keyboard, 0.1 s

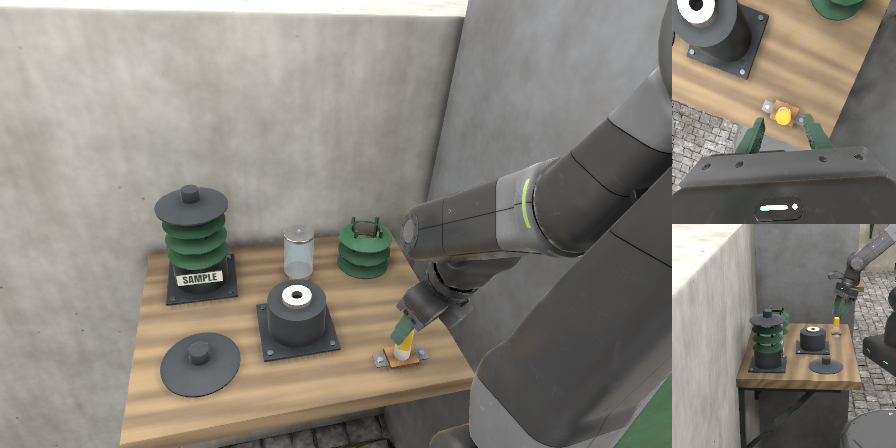R 151 512 478, -20 95 24, 76 0 64, 56. Camera 596, 3 56 83, 100 -6 0

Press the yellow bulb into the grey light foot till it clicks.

> a2 f17 w2
